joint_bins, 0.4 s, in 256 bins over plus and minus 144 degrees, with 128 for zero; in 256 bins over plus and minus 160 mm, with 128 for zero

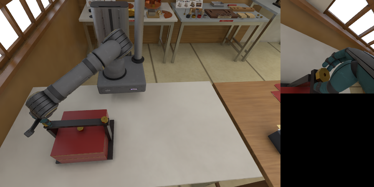R joints -21 51 -67 89 10 66 86, 422 -272 216, 1 1 -100, -58 -82 -1, 36, tips 13 14 105, 20 63 106, 5 63 105. Torso joints 594. Base. Camera 738 70 754, -63 9 -77, 10 99 4

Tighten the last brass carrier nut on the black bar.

131 107 136 145 119 99 93 117 128 129 128 128 128 128 128 128 128 128 128 128 128
